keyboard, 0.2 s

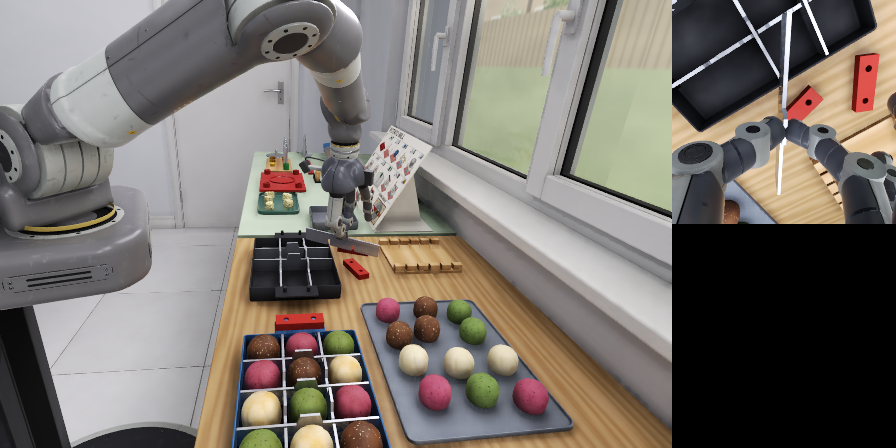R 32 342 837, 3 99 13, 40 -13 91, 0, tips 0 -11 175, 30 95 176, 0 9 177, -30 94 176. Base. Camera 462, 2 37 93, 100 -5 0

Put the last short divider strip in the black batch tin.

> a25 s15 i1 q8
